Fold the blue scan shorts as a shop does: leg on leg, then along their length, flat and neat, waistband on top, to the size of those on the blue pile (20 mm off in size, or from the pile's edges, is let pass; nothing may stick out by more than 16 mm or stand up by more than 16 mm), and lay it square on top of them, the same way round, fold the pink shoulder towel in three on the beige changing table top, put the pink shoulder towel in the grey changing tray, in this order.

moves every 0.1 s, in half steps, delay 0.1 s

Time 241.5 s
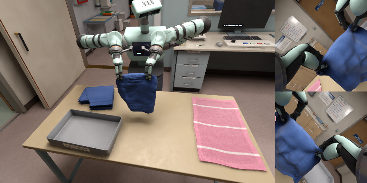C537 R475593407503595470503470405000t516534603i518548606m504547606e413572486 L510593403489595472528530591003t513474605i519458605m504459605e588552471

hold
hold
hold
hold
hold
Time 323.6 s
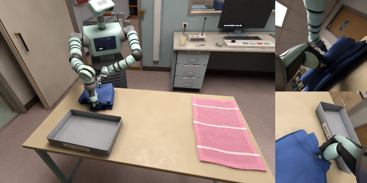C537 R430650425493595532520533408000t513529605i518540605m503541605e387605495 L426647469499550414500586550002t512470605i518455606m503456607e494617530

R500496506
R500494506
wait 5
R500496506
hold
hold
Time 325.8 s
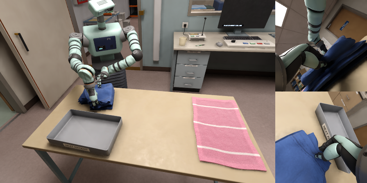C537 R430648425494595532520532408000t513529605i518540605m503541605e386605494 L426647469499550414500586550002t512470605i518455606m503456607e494617530

R500474506
R498472507503500501500t508545471
R498470507503500501500
R498468507505500502500
R499468509505500502500
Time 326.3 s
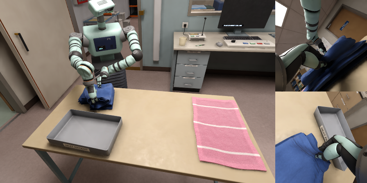C537 R430642425493594534519535408000t512529605i518540605m503541605e389599494 L426647469499550414500586550002t512470605i518455606m503456607e494617530

R500468513505500502500
R497470516507500502500
R496472518
R494474519505500502500
R493480517
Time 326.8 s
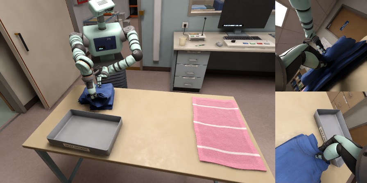C537 R430635427492592539518540410000t512529605i518540605m503541605e396589497 L426647469499550414500586550002t512470605i518455606m503456607e494617530

R497484516503500501500
R497486516502500499500e489508493
Re480516492
R493496511
hold
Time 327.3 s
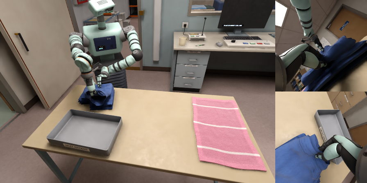C537 R430631428491590542518543411000t512529605i518540605m503541605e394588496 L426647469499550414500586550002t512470605i518455606m503456607e494617530

hold
hold
R499496509
hold
hold
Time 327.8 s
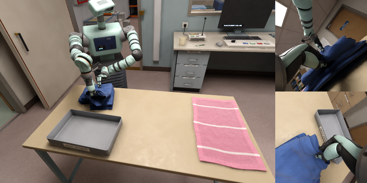C537 R429631429491590542518543412000t512529605i518540605m503541605e393589496 L426647469499550414500586550002t512470605i518455606m503456607e494617530

hold
R499496509
R501492508e532474512 L500496500497500499500
R499488509 L501496497
R500486513 L503494497497500499500
R497482510 L501496496496498499500
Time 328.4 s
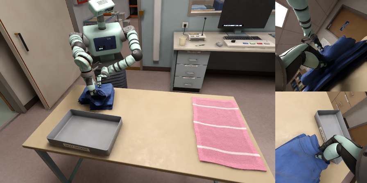C537 R430630429491590542518543412000t512529605i518540605m503541605e397585497 L426647468500549413500587549002t512470605i518455606m503456607e494617530

R497484510e492502496 L500496494496498499500
R498490513502500499500e497502497
R499496515 L500496500498500501500
R503496520504500501500e488516496 L500496500
R498498526504500501500e470536487 L500498500e497492497
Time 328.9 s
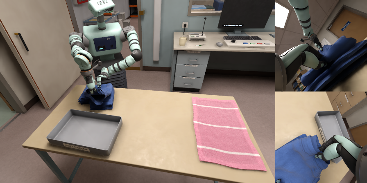C537 R431627430491590543518544412000t512529605i518540605m503541605e396585497 L426647467500547412500588547002t512470605i518455606m503456607e493617530

R493500528504500501500
R493500528
R494502525503500501500
R497500522 L501498502
R500498517502500499500
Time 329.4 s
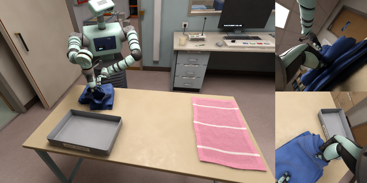C537 R430628435490588546518547413000t512529605i518540605m503541605e387595494 L426647467500547412500588547002t512470605i518455606m503456607e493617529

R498498511
R499498509502500499500
hold
hold
R499496504
hold
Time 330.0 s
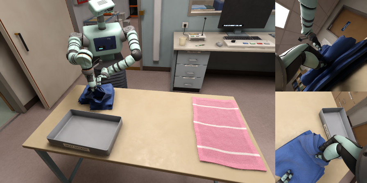C537 R430629437491588547518548414000t512529605i518540605m503541605e385597493 L426647467500547412500588547002t512470605i518455606m503456607e493617529

hold
R498496501498500501500 L501496502
R499496496 L501494504
R498494488494500500500 L499492504
R498492482489500500500 L500488506502502499500
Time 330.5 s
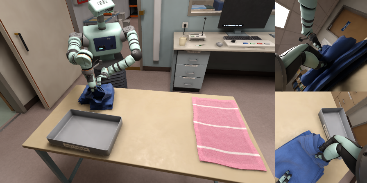C537 R430629435490588546518547414000t512529605i518540605m503541605e386596494 L426647467500547412500588547002t512470605i518455606m503456607e493617529

R499492479487500498500 L500484511504502499500
R500488481486500496500 L501480515504500501500
R498484494489500498500 L500474517509500501500
R498482507491500499500 L498468518511500500500
R497478516493500498500 L498462520513500500500e511474496
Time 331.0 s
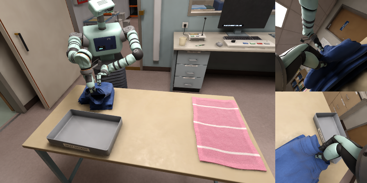C537 R430627429492593537519537409000t512529605i518540605m503541605e386594493 L426642469500551414500586551002t512470605i518455606m503456607e496615529

R497474522495500498500 L499458522515500499500e513472495
R498470524496500499500 L498454524513500500500e511476496
R498468526496500499500 L500454523513500500500e512480498
R498468526 L500454523515500499500e510480499
R498470524497500499500 L500456523515500499500e508480497
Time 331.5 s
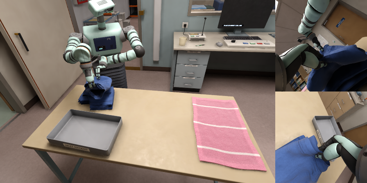C537 R429620433493595531519532407000t512529605i518540605m503541605e380598492 L425632475500562422501578562002t512471605i518456606m503456607e499609528

R499470522496500499500 L500456523517498500500e506480498
R500472523496500499500 L499458522519500500500
R498472524496500499500 L499458522519500500500
R498474524496500499500 L499458522519500500500
R500474523496500499500 L498460520517500500500
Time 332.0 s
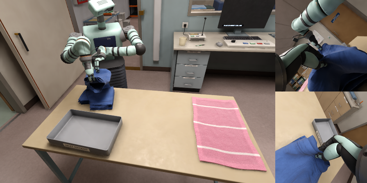C537 R429613439494596527520528406000t512529605i518540605m503541605e376598492 L425621481500575433501567575002t512471605i518456606m503457606e500604528

R499476522497500499500 L498464520517500500500
R498478518497500499500 L500470517515498499500i496531480e494482496
R499480515 L499476515510500499500
R500486511 L500484511506500500500
R501490508498500501500 L500490506
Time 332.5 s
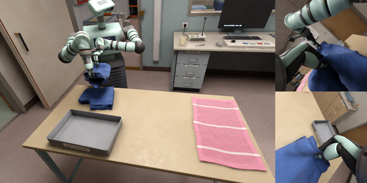C537 R429608443495597524520525405000t512529605i518540605m503541605e373596491 L425614486500584445501555584002t512471605i518457606m503457606e499600527

L499492504503500501500
hold
hold
hold
hold
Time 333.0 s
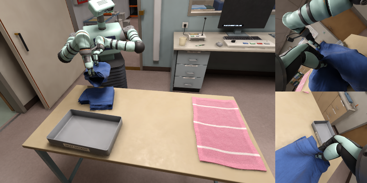C537 R429607444494597523520524405000t512529605i518540605m503541605e372596491 L425613486500585447501553585002t512471605i518457606m503457606e499599527

hold
R501496502
hold
hold
hold
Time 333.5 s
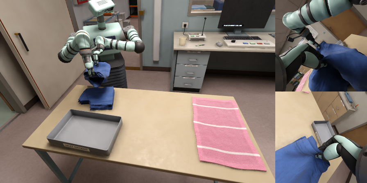C537 R429607444494597523520524405000t512529605i518540605m503541605e373596491 L425613486500585447501553585002t512471605i518457606m503457606e499599527

hold
hold
hold
hold
hold
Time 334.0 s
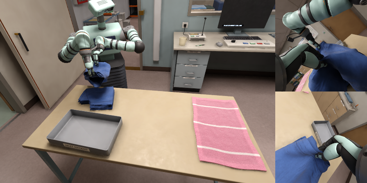C537 R429607444494597523520524405000t512529605i518540605m503541605e373596491 L425613486500585447501553585002t512471605i518457606m503457606e499599527

hold
hold
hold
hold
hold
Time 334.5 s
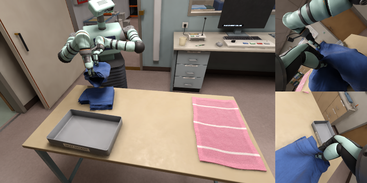C537 R429607444494597523520524405000t512529605i518540605m503541605e373596491 L425613486500585447501553585002t512471605i518457606m503457606e499599527

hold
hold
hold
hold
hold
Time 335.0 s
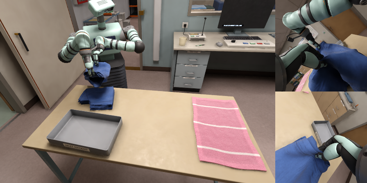C537 R429607444494597523520524405000t512529605i518540605m503541605e373596491 L425613486500585447501553585002t512471605i518457606m503457606e499599527

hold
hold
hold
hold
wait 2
B501502500
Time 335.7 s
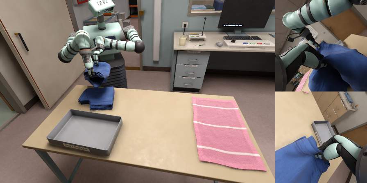C537 R429607444494597523520524405000t512529605i518540605m503541605e373596491 L425613486500585447501553585002t512471605i518457606m503457606e499599527

B504506498
B508513495
R505498502500500500500 B512520493
R509498501 B517526492
B521532490
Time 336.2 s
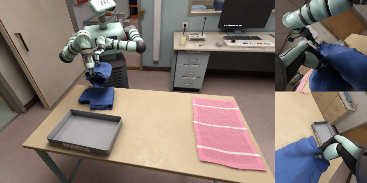C537 R432607442495597524519524405000t512529605i518541605m503541605e377596490 L428613485499585447502553585002t512471605i518457606m503457606e504599524

B524538487
B527543485
B530547484
B533551483
B535554482
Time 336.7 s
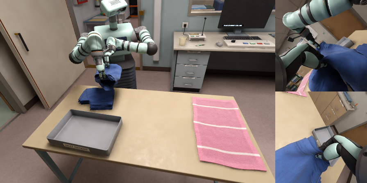C537 R449607434496597524514524404000t512529605i518541605m503541605e396596485 L447612476496585447506553584002t513471605i518457606m503457606e524599512

B536556482
B537557481
B537558480
B537558481
L501496504 B537557482
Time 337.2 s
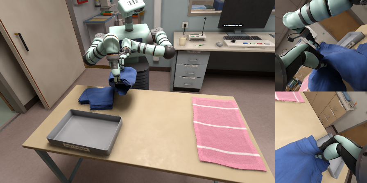C537 R472607420498597524507524403000t512529605i518541605m503541605e422596475 L473613463492585447512553584002t513471605i518457606m503457606e552599493

B536555482
B533552482
B531549483
B529546485
B526541487
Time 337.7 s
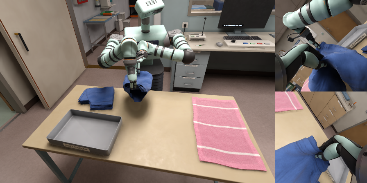C537 R493608406499597524500524403000t512529605i518540605m503541605e447596464 L498613449489585448518553583002t513471605i518457606m503457606e578599473

B522535488
B519529490
B515523492
B511517494
B506510497
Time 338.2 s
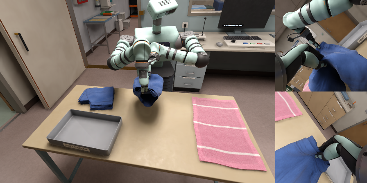C537 R505607396500597524496524403000t512529605i518540605m503541605e462596457 L512613439486585449521553582002t513471605i518457606m503457606e593599460

hold
hold
hold
hold
hold
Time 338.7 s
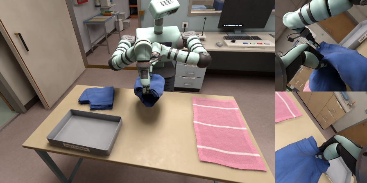C537 R506607396501597524495524403000t512529605i518540605m503541605e464596456 L513612438486585449522553582002t513471605i518457606m503457606e595599458

hold
hold
hold
hold
hold
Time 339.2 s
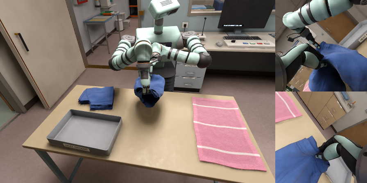C537 R506607395501597524495524403000t512529605i518540605m503541605e464596456 L513613438486585449522553582002t513471605i518457606m503457606e595599458

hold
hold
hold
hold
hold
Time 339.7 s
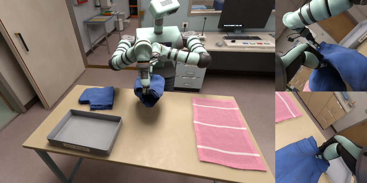C537 R506607395501597524495524403000t512529605i518540605m503541605e464596456 L513613438486585449522553582002t513471605i518457606m503457606e595599458

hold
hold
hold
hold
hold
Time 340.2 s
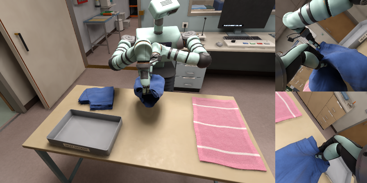C537 R506607395501597524495524403000t512529605i518540605m503541605e464596456 L513613438486585449522553582002t513471605i518457606m503457606e595599458

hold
R503496508 L502496506
R502498512498500501500 L503498509502500499500
R502498518496500499500 L504498518506500498500
R504500524496498499500 L504500524508502497500
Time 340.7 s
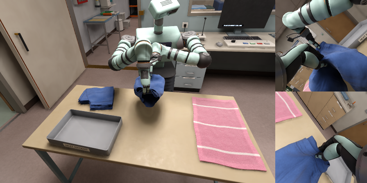C537 R507608396501597523495523403000t512529605i518540605m503541605e463596456 L513613438486585449522553582002t513471605i518457606m503457606e595599458

R507502532496498499500 L506502530509502497500
R509504537494498500500 L507506533512500498500
R507508538492498501500 L508510535514500497500t507454470
R507510538492498501500 L509512537515502495500
R509512537494498500500 L508516535517502494500
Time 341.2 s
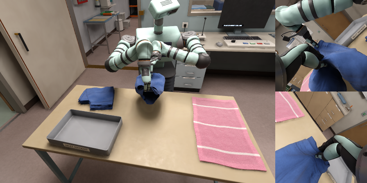C537 R508610404500599517497517402000t512530605i518541605m503541605e457600458 L515615446488590458524543587002t513471605i518457606m503458606e594600458

R508516535496496499500 L507518532519502493500
R507520533e492526507 L507524532521502495500
R506522530502496499500 L506528530523502494500
R505522521502496499500 L505530520521502493500
R504522511 L503528509519502493500
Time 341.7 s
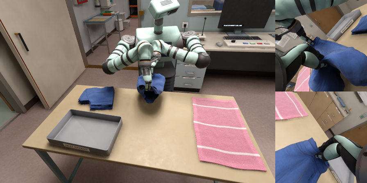C537 R510616413500599514500514401000t512530605i518541605m503541605e452605460 L517622455492597476528525593002t513471605i518457606m503458606e594600458

R501520497503498501500 L501524496515500495500
R499516484504498501500 L497520484510500499500
R495514474504500501500 L495516474508500499500
R493512468504502501500 L496512470506500498500
R494508470e524518496 L494510470504500499500
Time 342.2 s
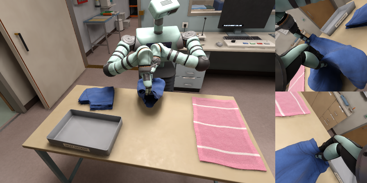C537 R509622410500599517502517401000t512530605i518540605m503541605e453610461 L516630452496599489529512595002t513472605i518457606m503458606e594606459

R495504474500500500500 L495506472504500499500
R497502480 L497502480
R498498488500500500500 L499500490
L499498498
hold
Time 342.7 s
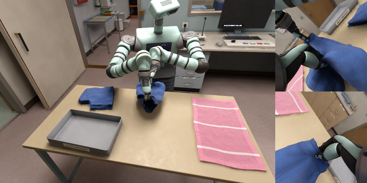C537 R508624403500598519501519402000t512530605i518540605m503541605e457612460 L515632445498600491530509595002t513472605i518457606m503458606e594610460

hold
hold
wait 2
L501496504e499510503
hold
hold
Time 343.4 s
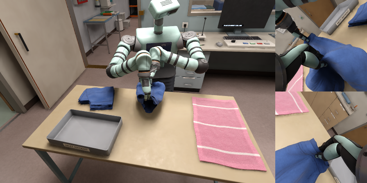C537 R508624403500598519501519402000t512530605i518540605m503541605e457612460 L515632445497600491530509595002t513472605i518457606m503458606e594611460

L501496504
hold
R500496500 L501496502
R501498497 L500498500502500499500
R500500494 L500500494
R498502488502500499500 L499502490502500499500
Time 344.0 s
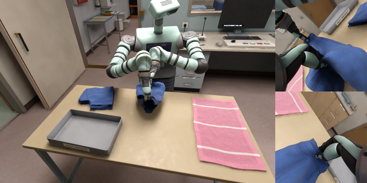C537 R508625403500598519502519402000t512530605i518540605m503541605e457612460 L515633445498600492530508595002t513472605i518457606m503458606e594611460

R498504482504500501500 L497504484504500499500
R496506476504500501500 L497508478
R495510474504500501500 L496512472504498501500
R496512472504500501500 L496514470506498500500
R496514470504500501500 L496514470504500499500
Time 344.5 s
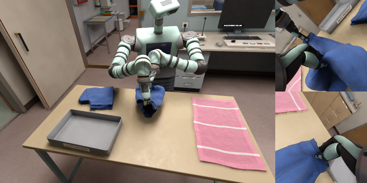C537 R507628396500597524502524403000t512529605i518540605m503541605e461611459 L513636438499600496529505596002t513472605i518457606m503458606e593613461

R494516470504500501500 L495516472
R494516470 L495518472500500500500
R495516472502500499500 L497520473
R496518476504500501500 L498522475
R497516478 L497522478
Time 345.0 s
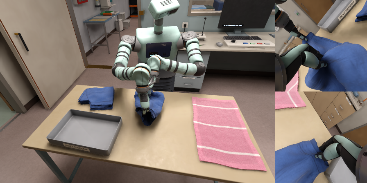C537 R505634387500596529502529404000t512529605i518540605m503541605e467609457 L512641430499600497529503596002t513472605i518457606m503458606e591616462

R498514482500500500500 L496518482
R495512487500500500500 L497514486
R497506491500500500500 L499510490
R501502496500500500500 L501506496
hold
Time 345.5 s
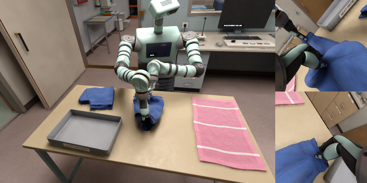C537 R504638382500595530502530405000t512529605i518540605m503541605e471607456 L511646425499600497529503596002t513472605i518457606m503458606e590618462

R501498502
hold
hold
hold
L501500502
R501498502 L501502502498500501500
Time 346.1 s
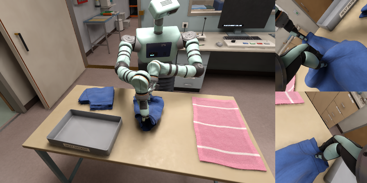C537 R504638382499595530502530405000t512529605i518540605m503541605e472607456 L511647424499600497529504596002t513472605i518457606m503458606e590618463

R500504500498502501500 L501508502494500502500
R498506501 L503512501492500503500
R497510499496502499500 L502518499491498503500
R499514496 L501522497487498505500
R498516494496500499500 L501524497485498505500
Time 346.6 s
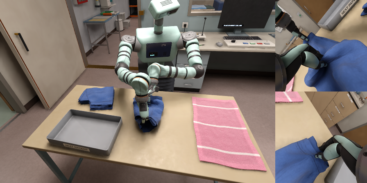C537 R503642381500596528500528404000t512529605i518540605m503541605e472608456 L510651423497599490528511595002t513472605i518457606m503458606e591621464

R498514494494500500500 L501524497487498505500
R499512496 L500520500489500504500
R499508498496502501500 L498514501491500503500
R500504500 L501510502494500502500
R501502502 L501508502496500501500
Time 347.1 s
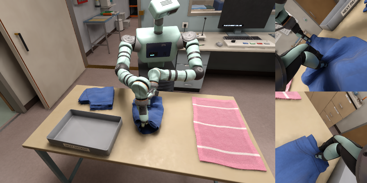C537 R503646379500597525500525403000t512529605i518540605m503541605e472610457 L510656422494597478527523594002t513472605i518457606m503458606e593626466

L501508502
hold
hold
L502506499500498500500t506455472i496530481
L501506496498498501500t504466483i498519490m501507495
L498506494498500501500t500494497i499496499m500488500
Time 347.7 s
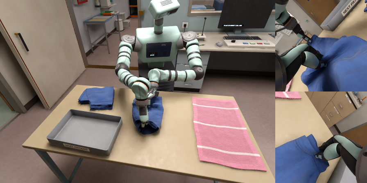C537 R503646379500597525500525403000t512529605i518540605m503541605e472610457 L510656421493597477527524593002t513471605i518456606m503458606e593626466

L498504494498500501500t499516500i500483500m500476500
R499496503 L500502494496500501500t500520499i500477499m499478499
L501500496t500522499i500477498m500482499
L499500498498500501500t500520498i500488499m500493499
L499502496496500501500t500518499i500497500m500498500
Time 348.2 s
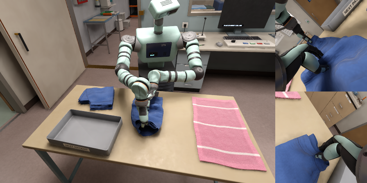C537 R503646378500597525500525403000t512530605i518541605m503541605e472610457 L509657419492596475527527593038t513483604i518432605m503432605e593626466

L501504496t500515499
L501504496i500502500
L499504496496500501500t500511500
L499506496t500509501i500501500
L501506496496498499500
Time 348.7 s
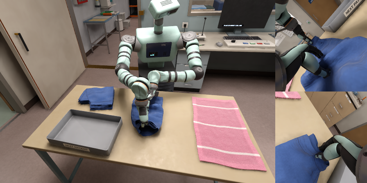C537 R503646378500597525500525403000t512530605i518541605m503541605e472610457 L509656418491596472527529592048t512493602i518432605m503432605e592626466

L500508494496498499500t501505501
hold
Lt501501501
Lt501499501
Ri494471480 Lt501498501
Lt501497501
R500498500 Lt501496501
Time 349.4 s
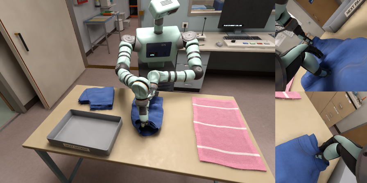C537 R503646379499597525500525403000t512530605i518541605m503541605e472610457 L509656417492596472526529592049t512494604i518432605m503432605e592626466

R499498498 Lt501495501
R498498494497500499500i494471480
R499500492496500499500 Lt501497500
R497502491494500500500 Lt501498500
R498502488493500498500
